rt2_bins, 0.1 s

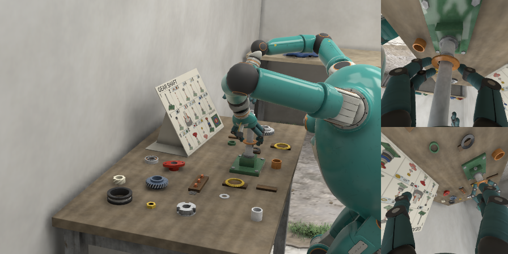R 481 -228 206, 19 57 -80, -88 46 12, 126, tips 0 -75 146, 12 74 147, -12 74 147. L 380 0 112, -15 -54 -83, 99 -12 -10, 45, tips 0 35 145, 12 -31 147, -12 -24 146. Camera 60 1807 766, 28 -91 -32, -95 -31 3

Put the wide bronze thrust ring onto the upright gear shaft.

0 128 128 128 128 128 128 0 128 128 128 128 128 128 128 128 128 128 128 124 128 128 128 194 128 128 128 128 128 128 128 128 128
